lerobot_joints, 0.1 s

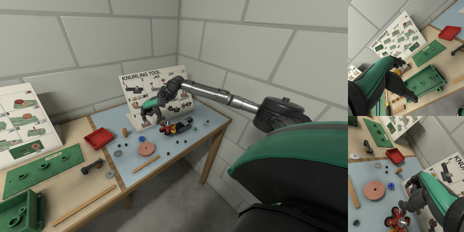R joints 58 66 -55 99 81 -57 -8, 534 -275 969, 0 0 -100, 82 58 0, 28, tips 15 17 124, 15 76 126, 6 44 74, -10 40 66, -21 39 60. L joints 40 61 -14 130 58 -98 41, 439 264 1102, 0 0 -100, -100 0 0, 96, tips 15 12 123, 21 -106 124, 4 -106 125, -13 -107 122, -28 -104 102. Torso joints 299. Base. Head -38 34. Camera 101 -54 1368, 61 -50 -61, -61 -79 4
{"right_j1.pos": 57.8, "right_j2.pos": 65.8, "right_j3.pos": -54.5, "right_j4.pos": 99.0, "right_j5.pos": 81.5, "right_j6.pos": -57.1, "right_j7.pos": -8.2, "right_grip.pos": 29, "right_thumb_x.pos": 15.2, "right_thumb_y.pos": 17.4, "right_thumb_z.pos": 124.0, "right_index_x.pos": 15.3, "right_index_y.pos": 76.5, "right_index_z.pos": 125.6, "right_middle_x.pos": 6.3, "right_middle_y.pos": 43.5, "right_middle_z.pos": 73.9, "right_ring_x.pos": -9.8, "right_ring_y.pos": 39.9, "right_ring_z.pos": 66.0, "right_little_x.pos": -21.4, "right_little_y.pos": 39.0, "right_little_z.pos": 59.8, "left_j1.pos": 39.5, "left_j2.pos": 60.8, "left_j3.pos": -13.6, "left_j4.pos": 129.6, "left_j5.pos": 58.2, "left_j6.pos": -97.6, "left_j7.pos": 40.7, "left_grip.pos": 100, "left_thumb_x.pos": 15.1, "left_thumb_y.pos": 12.0, "left_thumb_z.pos": 123.1, "left_index_x.pos": 21.1, "left_index_y.pos": -105.7, "left_index_z.pos": 124.2, "left_middle_x.pos": 4.0, "left_middle_y.pos": -106.2, "left_middle_z.pos": 125.3, "left_ring_x.pos": -12.5, "left_ring_y.pos": -106.9, "left_ring_z.pos": 121.5, "left_little_x.pos": -28.1, "left_little_y.pos": -104.4, "left_little_z.pos": 102.2, "t1.pos": 298.7, "forward.pos": 0.0, "left.pos": 0.0, "turn_left.pos": 0.0, "pan.pos": -37.7, "tilt.pos": 34.3}

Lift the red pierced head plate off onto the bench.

{"right_j1.pos": 56.6, "right_j2.pos": 69.3, "right_j3.pos": -54.6, "right_j4.pos": 102.9, "right_j5.pos": 75.5, "right_j6.pos": -56.1, "right_j7.pos": 3.9, "right_grip.pos": 28, "right_thumb_x.pos": 15.2, "right_thumb_y.pos": 17.1, "right_thumb_z.pos": 124.0, "right_index_x.pos": 15.3, "right_index_y.pos": 76.6, "right_index_z.pos": 125.6, "right_middle_x.pos": 6.3, "right_middle_y.pos": 44.0, "right_middle_z.pos": 74.1, "right_ring_x.pos": -9.8, "right_ring_y.pos": 39.9, "right_ring_z.pos": 66.2, "right_little_x.pos": -21.2, "right_little_y.pos": 39.0, "right_little_z.pos": 59.8, "left_j1.pos": 39.5, "left_j2.pos": 60.9, "left_j3.pos": -13.6, "left_j4.pos": 129.6, "left_j5.pos": 58.2, "left_j6.pos": -97.6, "left_j7.pos": 40.7, "left_grip.pos": 100, "left_thumb_x.pos": 15.1, "left_thumb_y.pos": 12.0, "left_thumb_z.pos": 123.1, "left_index_x.pos": 21.1, "left_index_y.pos": -105.7, "left_index_z.pos": 124.2, "left_middle_x.pos": 4.0, "left_middle_y.pos": -106.2, "left_middle_z.pos": 125.3, "left_ring_x.pos": -12.5, "left_ring_y.pos": -106.9, "left_ring_z.pos": 121.5, "left_little_x.pos": -28.1, "left_little_y.pos": -104.4, "left_little_z.pos": 102.2, "t1.pos": 298.7, "forward.pos": 0.1, "left.pos": 0.1, "turn_left.pos": 0.0, "pan.pos": -37.5, "tilt.pos": 34.2}
